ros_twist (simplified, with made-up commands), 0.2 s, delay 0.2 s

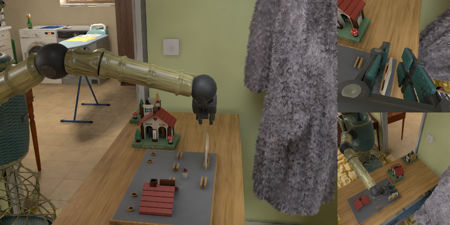R 1001 -276 999, 10 73 -67, 99 -14 -1, 26. Camera 900 -1571 1469, -3 94 -33, 100 2 -2

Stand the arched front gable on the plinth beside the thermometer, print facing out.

twist: {linear: {x: 0.000, y: -0.002, z: -0.024}, angular: {x: 0.00, y: 0.00, z: 0.00}}
gripper: {position: 0.026}
